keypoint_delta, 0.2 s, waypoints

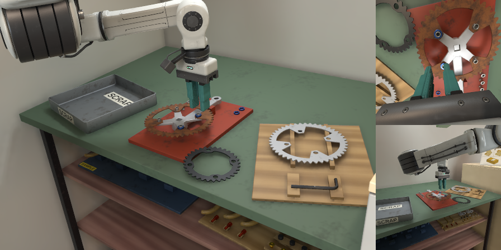R -11 481 977, 0 100 0, -78 0 62, 24. Base. Camera 575, -4 48 87, 100 9 0

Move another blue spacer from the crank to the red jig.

R462501467498501497498501498 B500500500
